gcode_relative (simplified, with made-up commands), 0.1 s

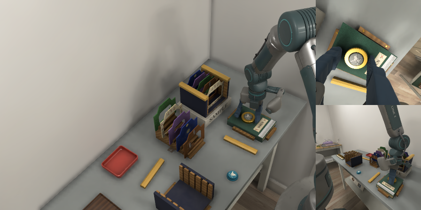R 501 -256 41, -8 -4 -100, -89 -46 9, 67. Base. Camera -78 592 1159, 58 -38 -72, -61 -79 -8

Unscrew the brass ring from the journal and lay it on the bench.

G91 G1 X-0.3 Y6.1 Z-0.2 A0.2 B-0.2 C-12.5 S66.7
